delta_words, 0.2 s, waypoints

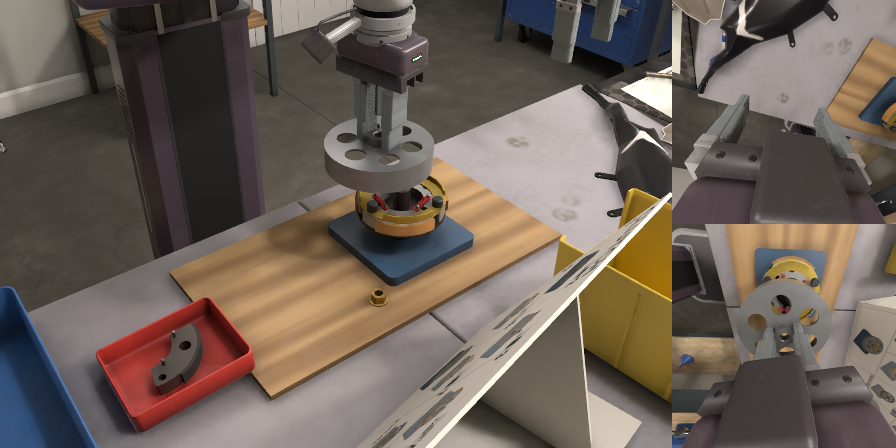R 45 420 737, 0 100 0, 75 0 -67, 27. L 346 404 961, 1 100 0, -73 1 -68, 94. Base. Camera 596, -1 60 80, 100 2 0

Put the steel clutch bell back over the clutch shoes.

R right 27 down 16 away 7 ccw 15 close 27 L right 0 B500500500
